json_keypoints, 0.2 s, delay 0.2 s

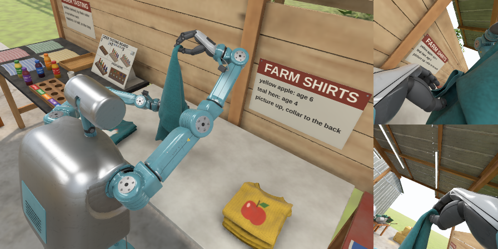R 503 -59 571, -51 77 -39, -3 44 90, 0, tips 15 43 122, 21 56 125, 5 55 124. L 543 -53 259, -26 -97 -4, -96 26 -9, 36, tips 15 -21 124, 21 -73 125, 4 -73 125. Base. Camera -168 -683 906, 61 52 -60, 67 -74 4
{"right": {"points": [563.7, -150.8, 618.5, 503.2, -63.1, 562.2, 502.6, -54.4, 580.2], "thumb": [15.3, 42.8, 122.0], "index": [20.7, 56.1, 124.8], "middle": [4.6, 54.9, 123.6]}, "left": {"points": [573.5, 62.5, 263.2, 515.6, -46.1, 256.2, 569.8, -60.7, 261.2], "thumb": [15.3, -21.1, 124.5], "index": [21.2, -72.5, 125.2], "middle": [4.2, -72.6, 125.3]}, "base": [0.0, 0.0, 0.000]}

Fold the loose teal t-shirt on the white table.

{"right": {"points": [563.6, -150.7, 618.6, 503.2, -63.1, 562.4, 502.5, -54.3, 580.3], "thumb": [16.8, 56.7, 116.0], "index": [20.0, 44.6, 120.3], "middle": [4.0, 52.4, 122.7]}, "left": {"points": [572.2, 56.7, 263.0, 514.3, -51.9, 256.0, 568.5, -66.5, 260.9], "thumb": [15.2, -21.3, 124.5], "index": [21.2, -72.2, 125.2], "middle": [3.9, -73.2, 125.4]}, "base": [0.0, 0.1, 0.000]}
